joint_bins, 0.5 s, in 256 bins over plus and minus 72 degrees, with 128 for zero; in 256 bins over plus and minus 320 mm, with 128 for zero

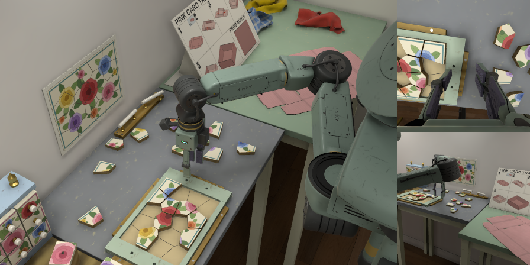R joints 75 107 -80 121 -70 89 40, 618 -76 59, 0 1 -100, 13 -99 -1, 51. Torso joints 568. Base. Camera 176 680 976, 36 -65 -67, -88 -48 -1

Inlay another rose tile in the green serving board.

134 125 119 101 122 130 116 109 128 128 128 128
